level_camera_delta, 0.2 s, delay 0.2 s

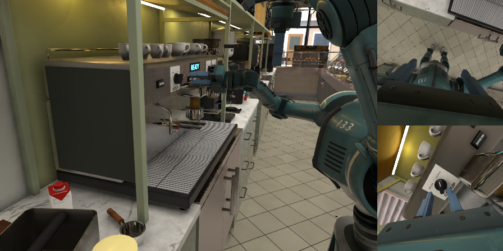R 23 119 1021, -94 1 34, 24 71 66, 34. L 227 31 700, 0 100 0, 30 0 95, 110. Camera 550, 0 29 96, 100 -1 0

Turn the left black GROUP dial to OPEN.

R462499514500500501500
